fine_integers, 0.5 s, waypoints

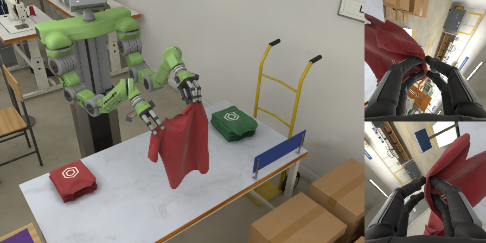R 760 -47 419, 88 8 -48, -47 41 -79, 0, tips 20 -4 148, 18 11 148, -18 7 148, -18 -7 148. L 770 143 503, 84 -11 -53, 54 20 81, 0, tips 19 5 147, 18 -10 146, -18 -8 146, -18 8 148. Base. Camera 1825 -693 1322, -67 48 -57, 59 81 -1
76022,-4662,41930,-11996,17587,-6178,0,1967,-385,14784,1842,1110,14798,-1842,735,14798,-1842,-735,14772,76987,14349,50345,14441,16783,6739,0,1859,472,14692,1842,-1003,14569,-1842,-788,14639,-1843,795,14840,0,0,0

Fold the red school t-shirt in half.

77708,-4714,44346,-14405,16665,-8270,5,1877,3026,12335,1842,-3599,11223,-1842,-3810,11154,-1842,3798,11141,78252,16144,48565,14170,16508,6826,0,1875,-2777,12359,1842,3262,11472,-1842,3560,11372,-1842,-3885,11051,-15,21,0
